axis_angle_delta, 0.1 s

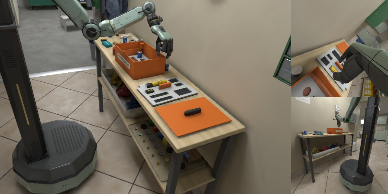R 658 -297 963, -6 -7 -100, 31 -95 5, 27, tips 19 24 148, 19 88 149, 8 52 89, -14 48 79. Base. Camera -27 -1326 1471, 41 72 -55, 89 -46 6

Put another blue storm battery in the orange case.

position: 2.8 2.7 0.1; rotation: -0.11 0.52 0.85 8.9; gripper: 2.7; thumb: 0.0 0.0 0.0; index: 0.0 0.0 0.0; middle: 0.0 0.0 0.0; ring: 0.0 0.0 0.0
